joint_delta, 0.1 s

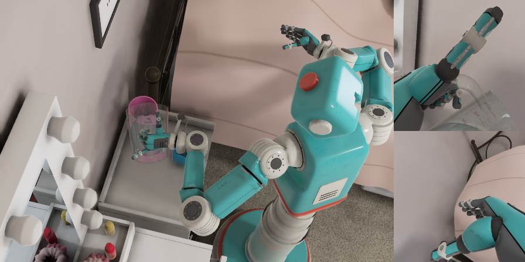R joints 81 38 -42 143 -139 86 -30, 337 -8 524, 39 91 -12, 90 -41 -18, 63, tips 10 -8 81, 14 69 82, 3 70 83, -8 70 80, -19 69 68. L joints -39 59 28 134 154 85 -23, 286 408 344, 86 40 -31, 33 -91 -26, 0, tips 81 -13 27, 6 -16 60, 4 -25 44, -6 -25 39, -37 -88 38. Torso joints 268. Camera -362 588 1609, 41 -23 -88, -35 -94 8

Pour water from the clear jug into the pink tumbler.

L507522510508541527456500t500500500i500500500m500496497r501498497l500500499
